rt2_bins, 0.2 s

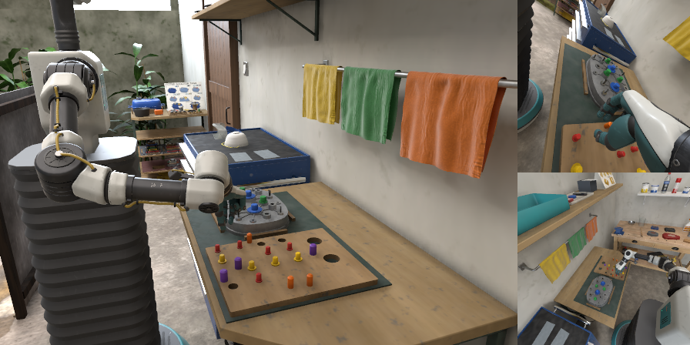R 376 -387 94, 3 6 -100, 47 88 7, 22, tips 15 29 124, 24 65 126, 6 65 125, -10 41 66, -22 39 59. Base. Camera 234 -1315 535, 24 92 -31, 97 -25 -2

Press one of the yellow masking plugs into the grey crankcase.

0 118 101 121 128 128 131 197 128 128 128 128 128 128 128 128 128 128 128 128 128 128 128 128 128 128
